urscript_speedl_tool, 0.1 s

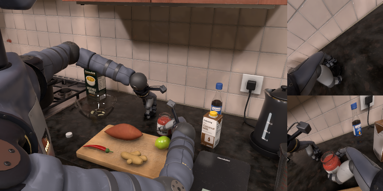R 89 507 860, -57 53 62, 74 0 68, 52, tips 15 14 124, 24 81 125, 6 81 126, -10 43 56, -22 42 51. L 32 526 1015, 0 100 1, -38 1 -92, 49, tips 16 -19 124, 21 -88 128, 4 -77 126, -12 -82 122, -27 -84 109. Camera 541, 0 39 92, 100 0 0

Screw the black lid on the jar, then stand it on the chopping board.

speedl(in_tool([0.000, 0.000, 0.000, 0.00, 0.00, 0.00]), a=5) # right
rq_move(156) # right
set_thumb([0.000, 0.000, 0.000]) # right
set_index([0.000, 0.000, 0.000]) # right
set_middle([0.000, 0.000, 0.000]) # right
set_ring([0.000, 0.000, 0.000]) # right
set_little([0.000, 0.000, 0.000]) # right
speedl(in_tool([0.000, 0.000, 0.000, 0.00, 0.00, 0.00]), a=5) # left
rq_move(165) # left
set_thumb([0.000, 0.000, 0.000]) # left
set_index([0.000, 0.000, 0.000]) # left
set_middle([0.000, 0.000, 0.000]) # left
set_ring([0.000, 0.000, 0.000]) # left
set_little([0.000, 0.000, 0.000]) # left
